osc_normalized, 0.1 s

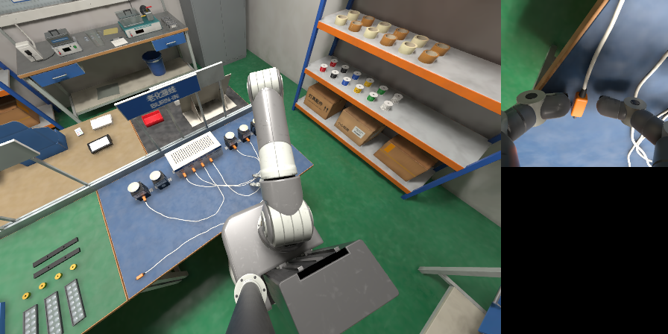R 338 -157 815, 17 -9 -98, 67 74 5, 26, tips 0 -27 158, 30 123 158, 0 23 159, -30 124 158. Base. Camera 2 130 1783, 46 -20 -86, -39 -92 0

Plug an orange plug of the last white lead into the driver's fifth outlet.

[0.004, -0.001, -0.019, 0.000, 0.000, 0.000, 0.70, 0.000, 0.009, -0.006, 0.000, -0.031, 0.030, 0.000, -0.018, -0.006, 0.000, -0.021, 0.018, 0.000, 0.000, 0.000]
